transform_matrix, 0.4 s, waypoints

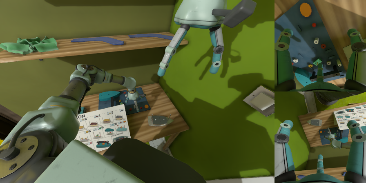R 383 24 619, 0 0 -100, 0 100 0, 142, tips 0 -82 147, 71 41 147, -71 41 147. L 552 267 108, 7 -10 -99, -75 -66 2, 142, tips 0 82 147, 71 -41 147, -71 -41 147. Base. Camera 101 37 746, 65 30 -70, 42 -91 0
right matrix: -1.000 0.002 -0.002 0.383 0.002 1.000 0.000 0.024 0.002 0.000 -1.000 0.619; gripper: 0.142; thumb: 0.000 -0.082 0.147; index: 0.071 0.041 0.147; middle: -0.071 0.041 0.147
left matrix: 0.657 -0.751 0.069 0.552 -0.744 -0.660 -0.104 0.267 0.124 0.017 -0.992 0.108; gripper: 0.142; thumb: 0.000 0.082 0.147; index: 0.071 -0.041 0.147; middle: -0.071 -0.041 0.147
base: 0.000 0.000 0.000

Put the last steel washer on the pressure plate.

right matrix: -1.000 0.002 -0.001 0.383 0.002 1.000 -0.001 0.025 0.001 -0.001 -1.000 0.619
left matrix: 0.884 -0.453 0.114 0.559 -0.434 -0.887 -0.154 0.366 0.171 0.086 -0.981 0.088; thumb: 0.000 0.082 0.146; middle: -0.071 -0.041 0.146
base: 0.000 0.000 0.001
